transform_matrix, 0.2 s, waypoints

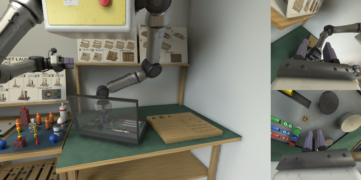R 209 49 57, 1 0 -100, -49 87 -1, 12. L 255 250 391, 47 -88 0, -76 -41 50, 47. Base. Camera -562 -199 422, 97 7 -22, 7 -100 2
right matrix: -0.871 -0.492 0.010 0.209 -0.492 0.871 -0.001 0.049 -0.009 -0.005 -1.000 0.057; gripper: 0.012
left matrix: 0.441 -0.763 0.472 0.255 0.238 -0.408 -0.882 0.250 0.865 0.501 0.002 0.391; gripper: 0.047
base: 0.000 0.000 0.000

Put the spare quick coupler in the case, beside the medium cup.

right matrix: -0.871 -0.492 0.010 0.209 -0.492 0.871 0.000 0.049 -0.009 -0.005 -1.000 0.054; gripper: 0.009
